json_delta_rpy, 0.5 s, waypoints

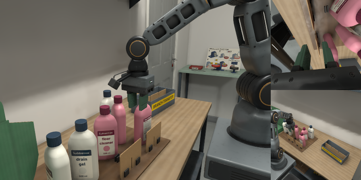R 412 174 226, 0 -3 -100, 100 -8 1, 30. Base. Camera 132 711 456, 46 -84 -28, -88 -48 0

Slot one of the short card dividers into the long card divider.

{"arm": {"position": {"x": -6.2, "y": 22.9, "z": -113.6}, "rotation": {"roll": 2.0, "pitch": -0.3, "yaw": 0.5}}}
